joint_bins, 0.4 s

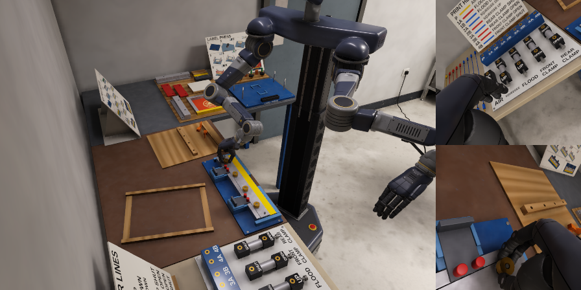R joints 25 43 -100 89 21 -113 143, 390 -130 56, 0 0 -100, 27 -96 0, 14, tips 12 33 123, 25 61 125, 6 63 125, -10 43 56, -22 42 51. L joints 26 87 90 72 -54 -107 -116, 401 560 273, 0 0 -100, -92 38 0, 96, tips 15 12 123, 21 -106 124, 4 -106 125, -13 -107 122, -28 -104 102. Torso joints 734. Base. Camera 1257 632 1014, -58 -55 -60, -68 73 -1

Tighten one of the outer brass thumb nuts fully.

112 139 140 110 166 121 174 1 129 128 128 128 128 128 128 128 128 128 128 128 128 128 128 128 128 128 128 128 127 128 255 128 128 128 128 128 128 128 128 128 128 128 128 128 128 128 127 128 128 128
